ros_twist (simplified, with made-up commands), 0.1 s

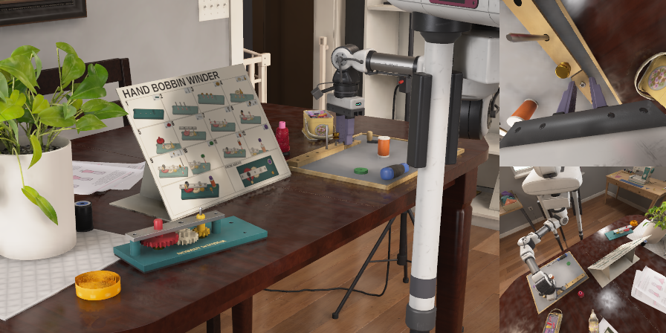R 828 -45 30, 0 0 -100, 99 16 0, 25. Base. Camera -1139 999 583, 90 -35 -27, -37 -93 -1

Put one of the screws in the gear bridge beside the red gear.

twist: {linear: {x: 0.000, y: 0.000, z: 0.000}, angular: {x: 0.00, y: 0.00, z: 0.00}}
gripper: {position: 0.000}
cmd_vel: {linear: {x: 0.000, y: 0.000}, angular: {z: 0.00}}
